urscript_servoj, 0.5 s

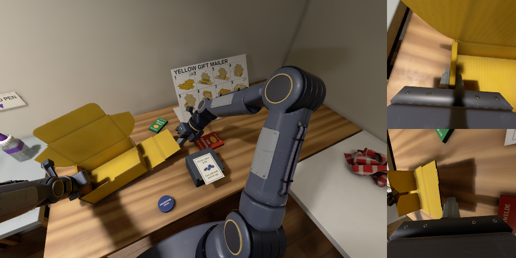R joints 16 29 9 103 17 45 -24, 479 -163 50, 12 58 -81, 7 -81 -58, 0. L joints -14 23 -21 124 -20 2 19, 480 216 27, 52 -11 -84, 10 -98 19, 9. Torso joints 420. Base. Camera 45 -35 634, 62 -29 -73, -43 -90 0
servoj([0.2809, 0.5099, 0.1518, 1.7938, 0.3049, 0.7890, -0.4192]) # right
rq_move(255) # right
servoj([-0.2399, 0.4035, -0.3666, 2.1578, -0.3476, 0.0358, 0.3391]) # left
rq_move(234) # left
set_torso([0.420])
set_base([0.000, 0.000, 0.0000])

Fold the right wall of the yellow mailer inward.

servoj([0.1331, 0.4712, 0.1537, 1.7788, 0.2803, 0.7970, -0.2436]) # right
rq_move(209) # right
servoj([-0.6975, 0.5689, -0.7914, 2.1577, -0.3100, 0.0201, 0.4117]) # left
rq_move(254) # left
